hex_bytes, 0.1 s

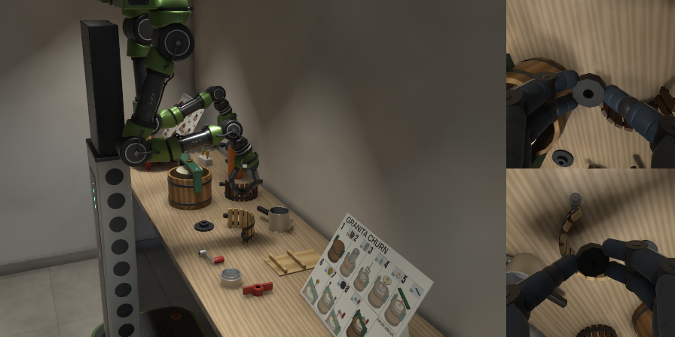R -26 738 1794, -11 99 0, -99 -11 -3, 20, tips 0 -18 143, 12 18 145, -12 20 146. L -126 723 2323, -16 99 2, 98 16 10, 20, tips 0 19 144, 12 -18 146, -12 -18 146. Base. Camera 1753, 1 34 94, 100 -2 0

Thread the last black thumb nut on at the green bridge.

7C470776E7F37EE802F4680080080080080080080080080070687F7947FC81F864F4F800800800800800800800800800800800800
